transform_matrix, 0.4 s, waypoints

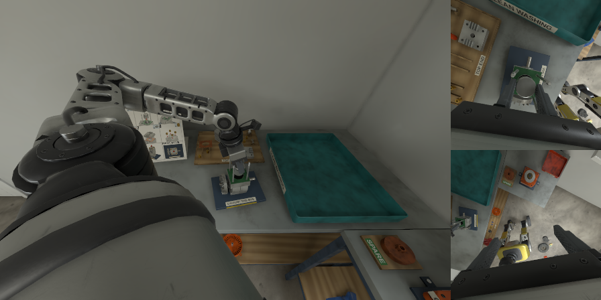R 346 -208 541, 0 0 -100, 0 -100 0, 110. L 347 324 156, 22 -9 -97, -42 -91 -1, 40. Base. Head 53 42. Camera 90 67 552, 45 59 -67, 80 -60 0
right matrix: 1.000 0.000 0.001 0.346 0.000 -1.000 0.000 -0.208 0.001 0.000 -1.000 0.541; gripper: 0.110
left matrix: 0.879 -0.420 0.225 0.347 -0.411 -0.907 -0.090 0.324 0.241 -0.013 -0.970 0.156; gripper: 0.040
base: 0.000 0.000 0.000
head: 0.924 0.734

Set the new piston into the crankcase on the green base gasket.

right matrix: 1.000 0.000 0.001 0.346 0.000 -1.000 0.000 -0.209 0.001 0.000 -1.000 0.540
left matrix: 0.887 -0.421 0.192 0.347 -0.415 -0.907 -0.071 0.324 0.204 -0.017 -0.979 0.150; gripper: 0.038
base: 0.001 0.000 0.000
